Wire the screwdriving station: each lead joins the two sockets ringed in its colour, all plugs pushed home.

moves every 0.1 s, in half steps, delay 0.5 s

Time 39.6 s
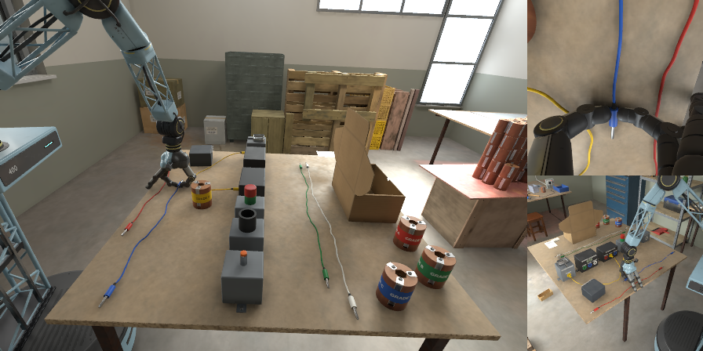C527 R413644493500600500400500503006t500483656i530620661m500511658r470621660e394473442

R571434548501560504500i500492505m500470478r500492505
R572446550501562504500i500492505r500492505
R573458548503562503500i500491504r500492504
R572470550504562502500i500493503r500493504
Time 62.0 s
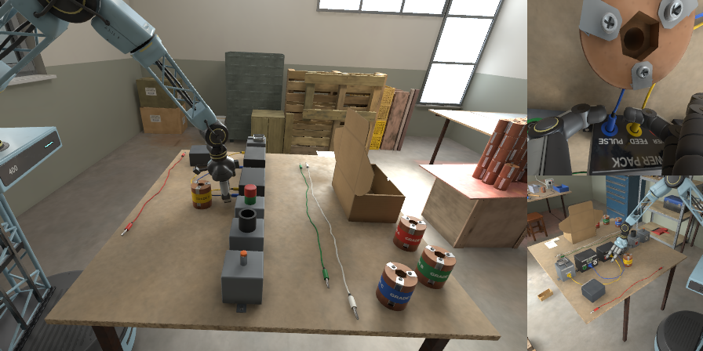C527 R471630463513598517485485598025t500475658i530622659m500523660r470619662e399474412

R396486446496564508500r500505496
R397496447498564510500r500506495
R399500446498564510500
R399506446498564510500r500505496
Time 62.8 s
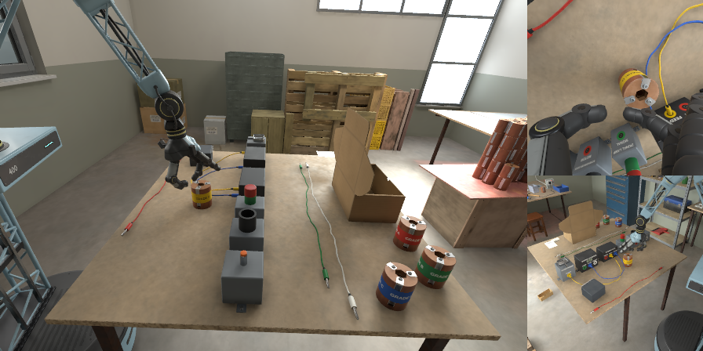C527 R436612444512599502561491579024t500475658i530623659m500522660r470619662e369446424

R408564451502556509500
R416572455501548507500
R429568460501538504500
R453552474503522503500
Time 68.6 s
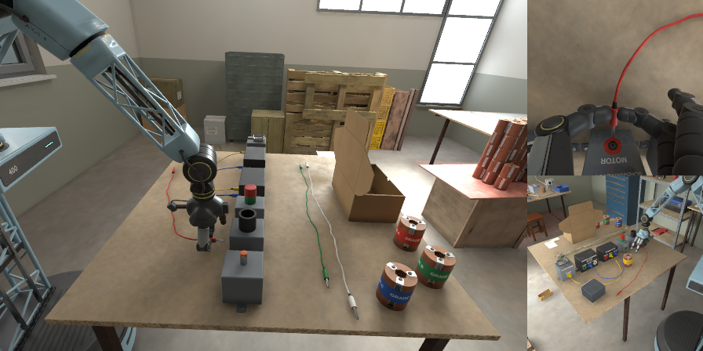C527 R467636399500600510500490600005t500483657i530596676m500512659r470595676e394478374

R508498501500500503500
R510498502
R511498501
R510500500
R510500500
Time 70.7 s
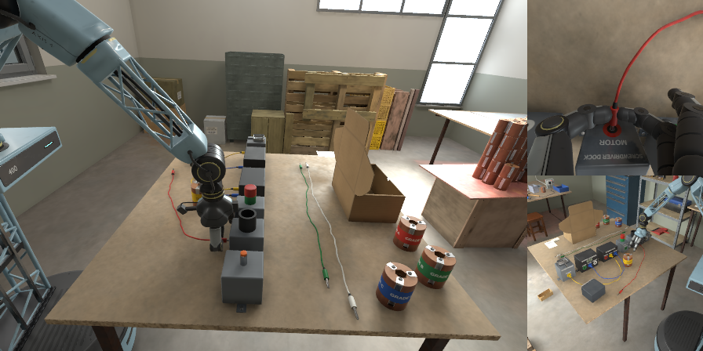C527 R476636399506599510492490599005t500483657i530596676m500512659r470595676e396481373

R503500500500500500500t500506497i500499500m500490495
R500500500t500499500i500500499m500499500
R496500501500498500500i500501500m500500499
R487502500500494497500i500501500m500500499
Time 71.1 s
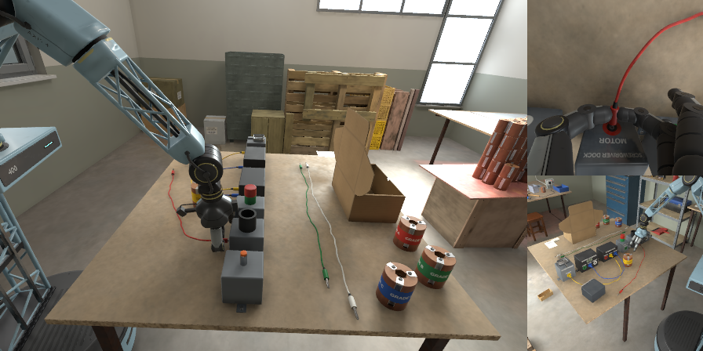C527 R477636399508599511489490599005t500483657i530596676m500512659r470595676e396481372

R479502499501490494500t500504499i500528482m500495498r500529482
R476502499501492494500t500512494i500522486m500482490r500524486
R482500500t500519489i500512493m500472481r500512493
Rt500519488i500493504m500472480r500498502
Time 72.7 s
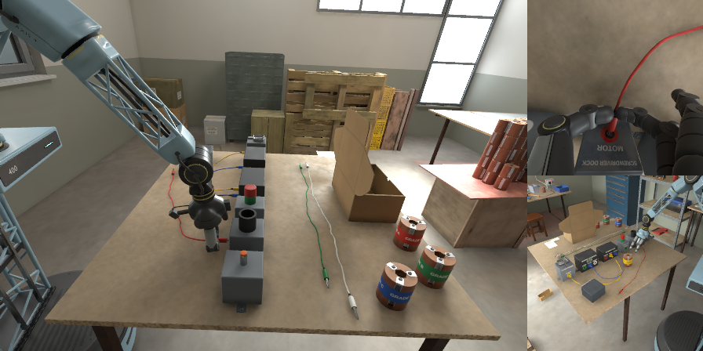C527 R473636399511599512485490598002t500486657i530599674m500511660r470603672e394479371

Rm500468476r500497501
R530500501
hold
hold
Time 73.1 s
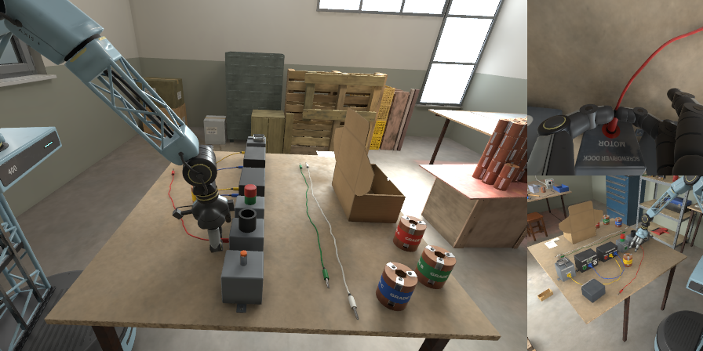C527 R476636398511599512484490598002t500486657i530595676m500511660r470598675e395480370

R514500501
R498500501
R496500501
R496500501m500469476
Rt500513492i500508497m500477484r500508496
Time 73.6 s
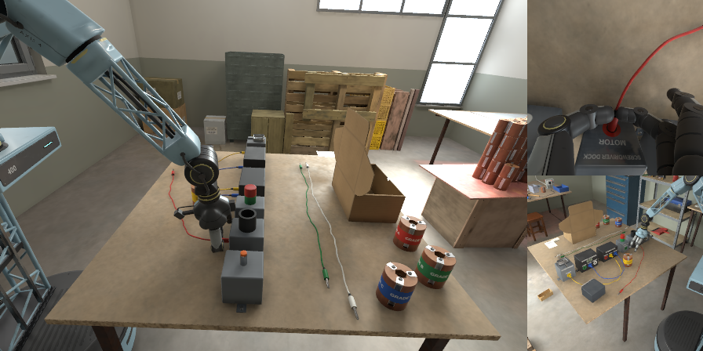C527 R476636398511599512484490598002t500486657i530594676m500511660r470595676e395481370

R498502501t500500498i500520489m500496495r500517491
R498500501t500491501i500523486m500510500r500527483
R496500501t500489501i500519487m500513500r500522485
R494500499t500489501i500514489m500514501r500514489
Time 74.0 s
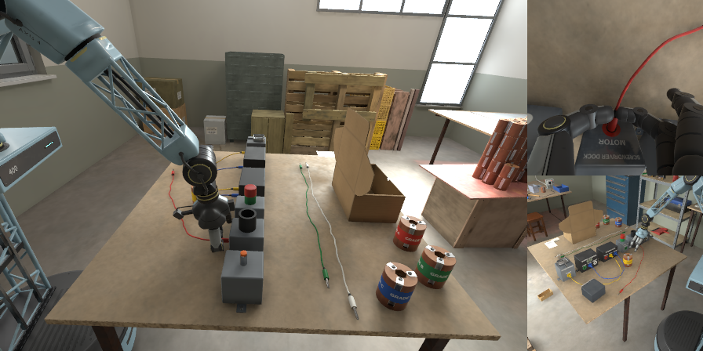C527 R476636398512599512484490598002t500486657i530595676m500511660r470595676e394480370

R496498498t500494501m500507501r500506494
R497496500t500498500m500501500r500503497
R497494500
R491484502
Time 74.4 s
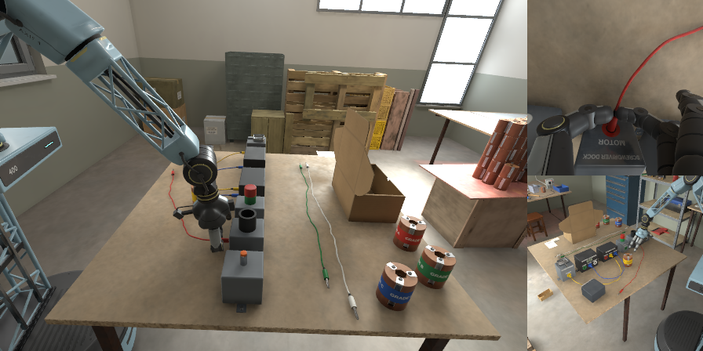C527 R475636399511599512484490598009t500482657i530614666m500514659r470615665e394480370

R481470505
R455452521
R435438541
R419440562
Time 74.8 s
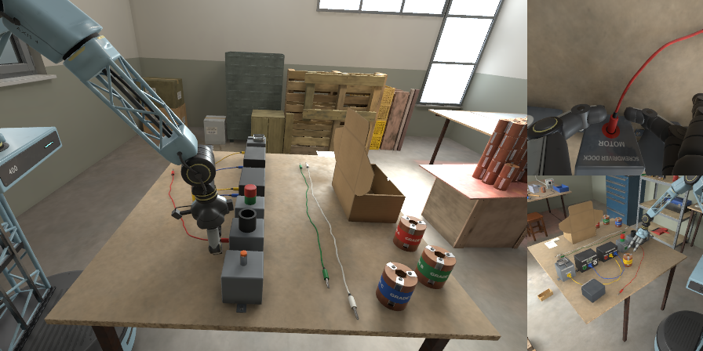C527 R474635398512599512484490598026t500475658i530624657m500523660r470624657e393479370

R416450580
R420466597500494503500
R427478607500486503500
R435490613498472504500
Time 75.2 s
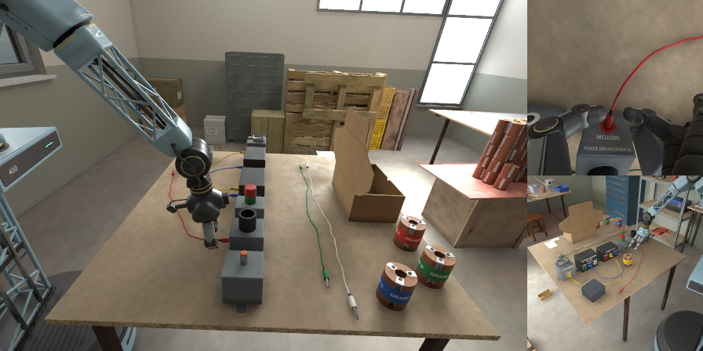C527 R468628401512599512484490598025t500475658i530624657m500523660r470625657e386469373

R440496616497458505500
R442500618495448504500
R443502617495444504500
R443500620495440504500
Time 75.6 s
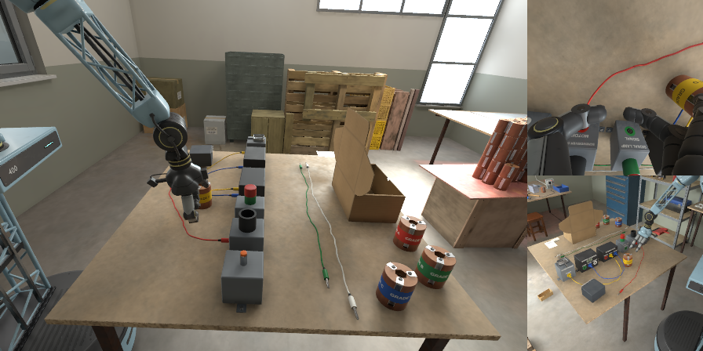C527 R451618419511599512481490598025t500475658i530624657m500523660r470625657e379456386

R444500618495436504500
R444500618494434502500
R445500615494434499500
R444500618494434499500
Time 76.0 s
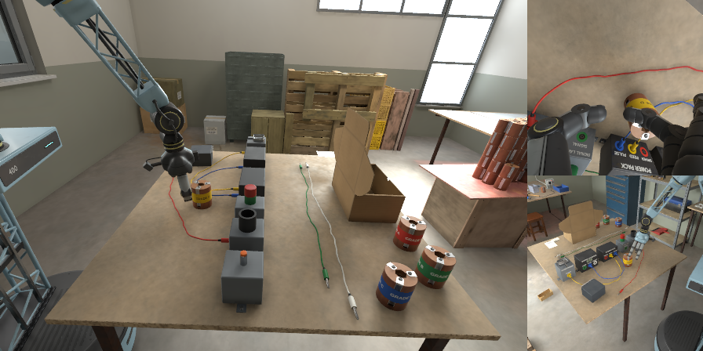C527 R438618443506599511452493587025t500475658i530624657m500523660r470625657e380454397

R443502617494434499500
R442508618494436499500
R440518616496438498500
R441536611496442498500
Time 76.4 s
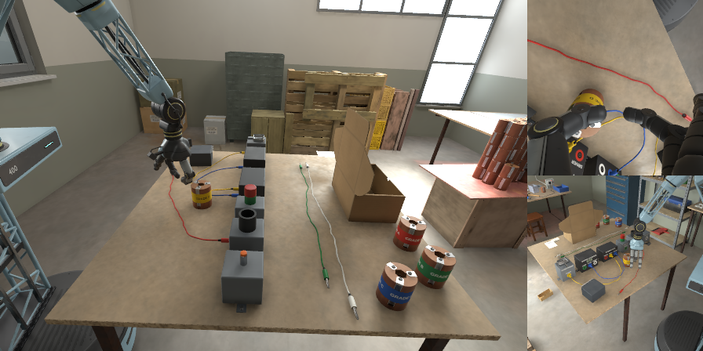C527 R425618468500600508417495556025t500475658i530624657m500523660r470625657e383456409

R443550604497448497500
R447562590497456497500
R454566574497466497500
R473554546499482498500
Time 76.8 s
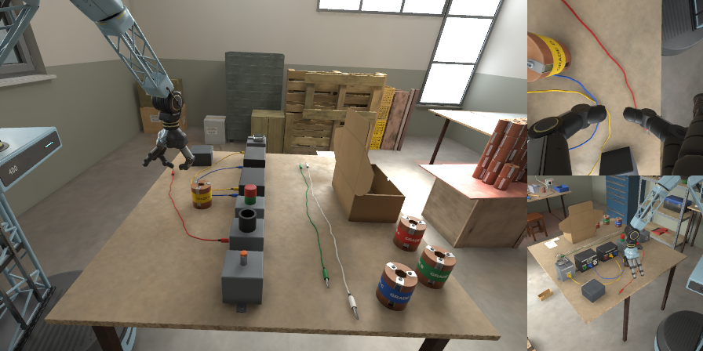C527 R413619493498600503401498511025t500475658i530624657m500523660r470625657e388461424

R487534521502494499500
R495514507
R497508503
hold
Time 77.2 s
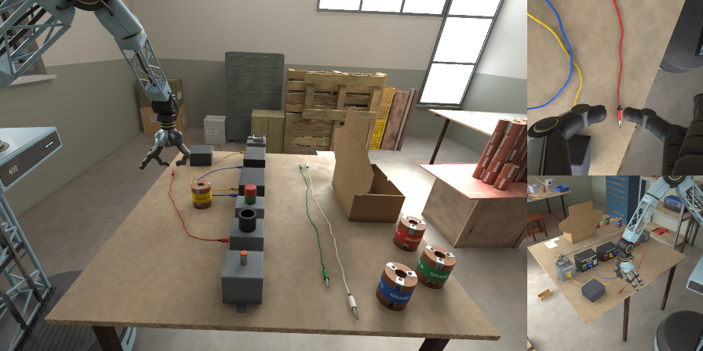C527 R401630514500600499403499475025t500475658i530624657m500523660r470625657e393472444

hold
hold
hold
R498516504501504502500
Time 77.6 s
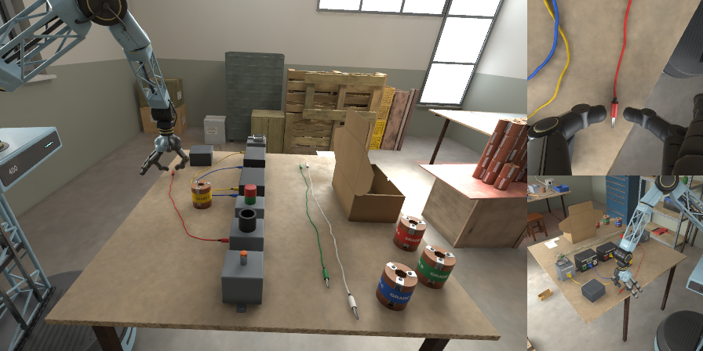C527 R398637518500600499405500469025t500475658i530624657m500523660r470625657e393475449

R497532505501508502500
R497536505
R497528503500502500500t500503500m500499500
R499518498t500506500m500495500
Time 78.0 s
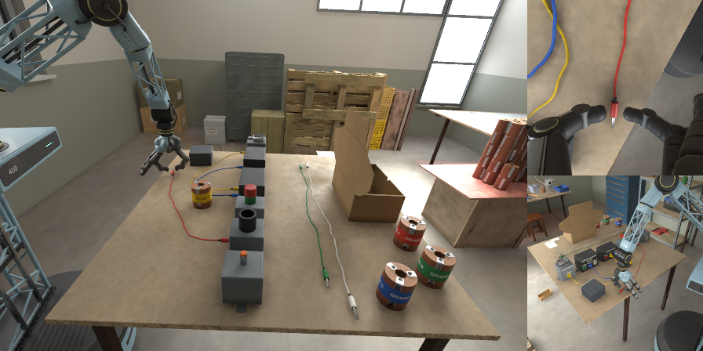C527 R398637519500600500405500470025t500475658i530624657m500523660r470625657e393475449

R502510499
hold
Rm500496501
Rt500502501m500496501
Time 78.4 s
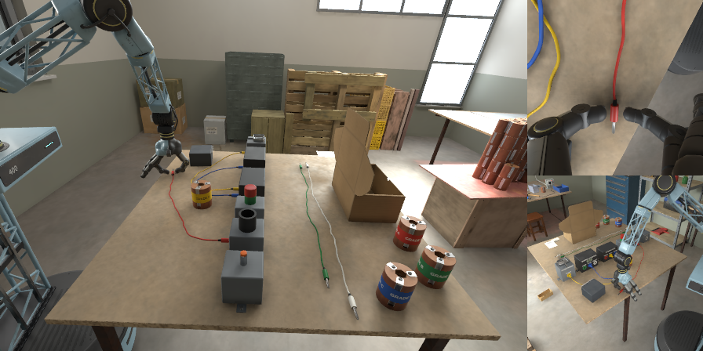C527 R397643520500600500404500473025t500475658i530624657m500523660r470625657e395479453

Rt500502501
Rt500503501m500496501
Rt500503501m500499501
Rt500502499i500499501m500495498r500499501
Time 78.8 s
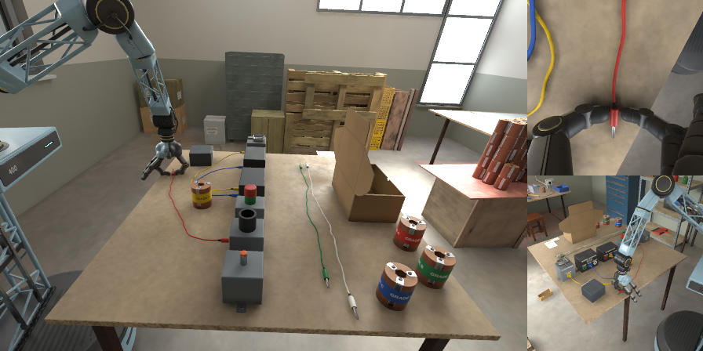C527 R398644520500600500404500473015t500480657i530624657m500518659r470625657e395480453

Rt500509494i500495504m500483490r500495504
Rt500516489i500493506m500473481r500493506
Rt500518489i500492506m500471480r500492506
R500500500t500518490i500492506m500471481r500492506
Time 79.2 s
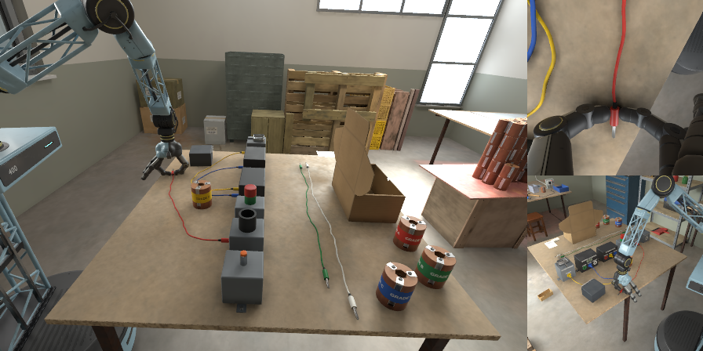C527 R398644520500600500404500473010t500481657i530624657m500515660r470625657e395480453

R507478496500504500500i500492506r500492506
R518454490500510500500t500518490i500492505r500492505
R542434478500528500500i500492505m500471480r500492505
R563428469500546497500i500492505r500492505
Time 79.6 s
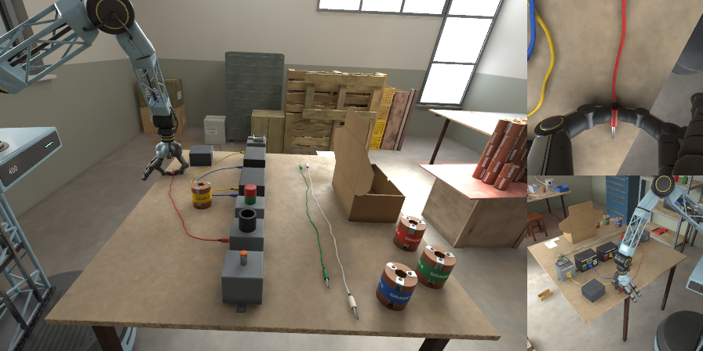C527 R398644519500600500404500473006t500483655i530619661m500513658r470620661e395480453

R574436465500558497500i500492505m500471479r500492504
R573446463500562497500i500492504r500493504
R573462460499564496500i500491504r500493504
R572474459499564496500
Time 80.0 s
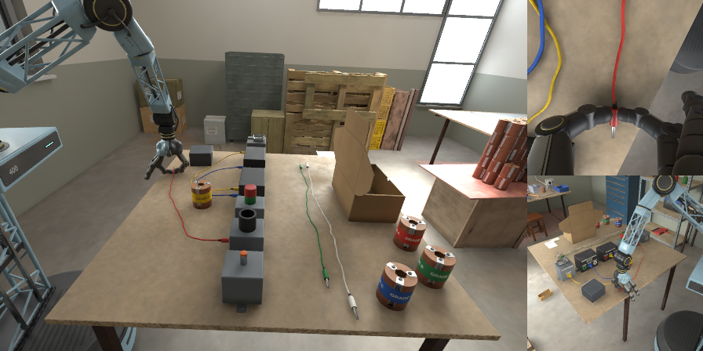C527 R400638518500600500402500479005t500484656i530610668m500512659r470610667e394475447

R571484457497562497500i500495503r500494503
R570492456497562497500
R569500458497562497500
R571506460497562497500
